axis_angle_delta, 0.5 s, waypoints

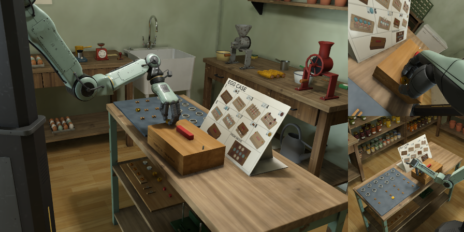R 385 -477 107, 0 0 -100, -76 -65 0, 32, tips 20 30 148, 31 82 150, 8 81 149, -13 50 71. Base. Camera -1001 -586 674, 93 6 -37, 8 -100 4

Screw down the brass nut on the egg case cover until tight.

position: -0.1 0.1 0.0; rotation: 0.00 0.00 1.00 39.3; gripper: 3.3; thumb: 0.0 -0.1 0.0; index: 0.0 0.1 0.0; middle: 0.0 0.1 0.0; ring: 0.0 -0.1 0.8
base: 0.0 0.0 0.0
